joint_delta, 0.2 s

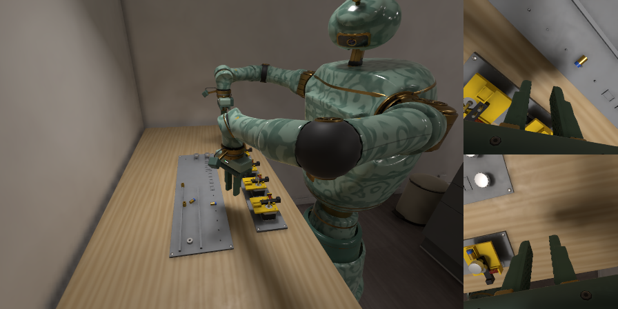R joints 106 75 -94 114 -124 112 3, 430 -374 147, 0 0 -100, 1 -100 0, 22. L joints 104 26 -103 103 120 -94 -44, 466 85 88, 0 0 -100, 53 -85 0, 25. Torso joints 283. Base. Camera 567 620 495, -16 -87 -47, -99 17 1

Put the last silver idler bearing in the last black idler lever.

L476532527412504470332500 B500500500
